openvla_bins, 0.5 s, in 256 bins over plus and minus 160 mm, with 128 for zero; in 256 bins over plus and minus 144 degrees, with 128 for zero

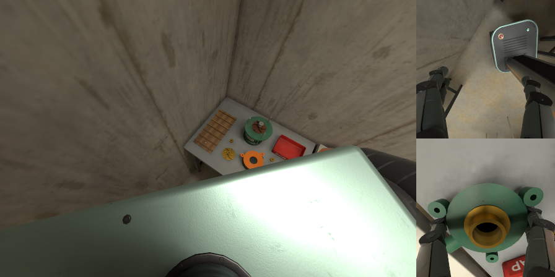R 432 256 817, 1 44 90, -45 -80 39, 126, tips 0 -75 145, 12 75 147, -12 75 147. L -272 450 686, 0 44 90, 100 4 -2, 126, tips 0 75 146, 12 -74 147, -12 -74 147. Base. Camera 867, 0 -44 -90

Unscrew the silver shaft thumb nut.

128 117 105 128 128 128 255 128 128 128 128 128 129 128 128 128 128 128 128 128 128 128 255 128 128 128 128 128 128 128 128 128 128 128 128
